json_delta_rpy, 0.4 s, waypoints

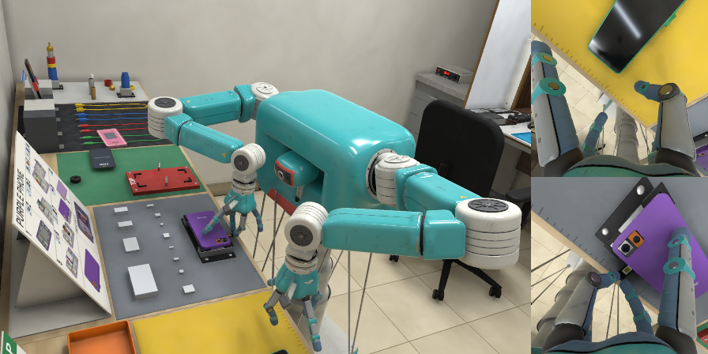R 282 -22 39, 8 -2 -100, -18 -98 0, 5, tips 0 -8 123, 85 0 117, 0 10 123, -75 0 122. L 368 335 84, 0 0 -100, 99 -14 0, 57, tips 0 35 123, 96 0 108, 0 -35 123, -92 0 112. Base. Camera 850 826 740, -54 -71 -46, -82 56 11

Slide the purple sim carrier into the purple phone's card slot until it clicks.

{"right": {"position": {"x": 6.1, "y": -1.3, "z": 0.4}, "rotation": {"roll": 0.4, "pitch": -0.1, "yaw": 0.3}, "grip": 0.00, "thumb": {"thumb_x": 0.0, "thumb_y": 21.0, "thumb_z": -14.5}, "index": {"index_x": 0.7, "index_y": 0.0, "index_z": -0.2}, "middle": {"middle_x": 0.0, "middle_y": -28.5, "middle_z": -21.5}, "ring": {"ring_x": -0.1, "ring_y": 0.0, "ring_z": -0.1}}, "left": {"position": {"x": 0.6, "y": -0.9, "z": 0.6}, "grip": 0.46, "thumb": {"thumb_x": 0.0, "thumb_y": -0.3, "thumb_z": 0.3}, "index": {"index_x": 0.1, "index_y": 0.0, "index_z": 0.3}, "middle": {"middle_x": 0.0, "middle_y": -0.1, "middle_z": -0.1}, "ring": {"ring_x": -3.9, "ring_y": 0.0, "ring_z": -3.9}}, "base": {"forward": 0.1, "left": 0.0, "turn_left": 0.0}}
